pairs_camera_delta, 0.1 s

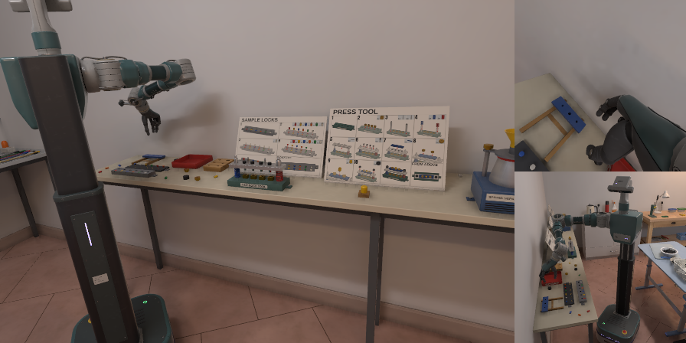R -577 -218 1710, 9 95 31, 18 -32 93, 55, tips 15 12 125, 24 82 125, 6 82 125, -10 41 66, -22 39 60. Base. Camera 457, -8 -95 -31

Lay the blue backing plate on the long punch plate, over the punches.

position x=-21 y=+25 z=+51 rotation rx=+1.3 ry=+8.0 rz=+2.7 thumb thumb_x=+0 thumb_y=+0 thumb_z=+0 index index_x=+0 index_y=+0 index_z=+0 ring ring_x=+0 ring_y=+0 ring_z=-1 little little_x=+0 little_y=+0 little_z=-1 | base forward=+0 left=+0 turn_left=+0.0
